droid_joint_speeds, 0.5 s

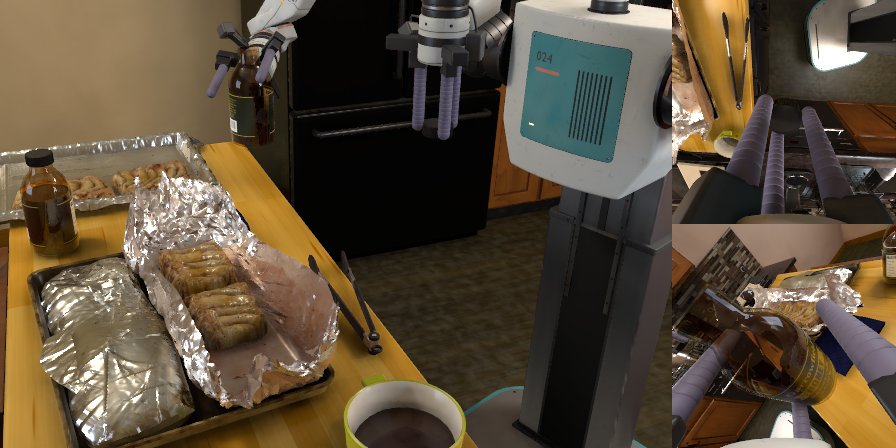R joints 161 16 -46 122 111 -92 -127, 536 -406 229, 73 62 -30, 67 -73 14, 100. L joints 147 19 59 104 114 92 124, 473 -2 272, -1 1 -100, -100 3 1, 42. Torso joints 778. Camera 1245 662 614, -59 -67 -45, -76 65 1

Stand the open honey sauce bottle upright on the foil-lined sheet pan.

[-0.16, 0.35, -0.18, -0.49, 0.03, 0.00, 0.14, 0.22, -0.37, -0.51, 0.08, -0.41, -0.04, -0.19, -0.15, 0.98, -0.001]
